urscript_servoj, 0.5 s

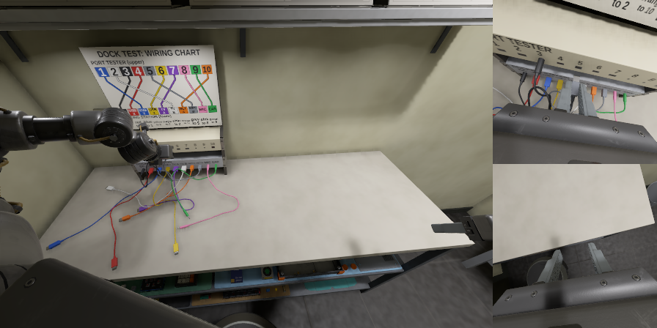R joints 128 71 -124 128 -64 -4 -55, 474 -400 244, 41 14 -90, 34 -94 1, 50. L joints 109 68 -121 119 -58 -41 -26, 553 491 195, 64 27 -72, 38 -93 -1, 14. Torso joints 814. Base. Camera 130 24 655, 70 21 -69, 29 -96 0
servoj([2.2357, 1.2406, -2.1590, 2.2332, -1.1197, -0.0730, -0.9596]) # right
rq_move(139) # right
servoj([1.9095, 1.1832, -2.1197, 2.0693, -1.0058, -0.7165, -0.4511]) # left
rq_move(223) # left
set_torso([0.814])
set_base([0.000, 0.000, 0.0000])

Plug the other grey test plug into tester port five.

servoj([2.2365, 1.2401, -2.1588, 2.2327, -1.1205, -0.0717, -0.9595]) # right
servoj([1.9236, 1.1790, -2.1478, 2.0561, -0.9726, -0.7104, -0.4710]) # left
rq_move(237) # left
set_base([0.000, 0.000, -0.0003])
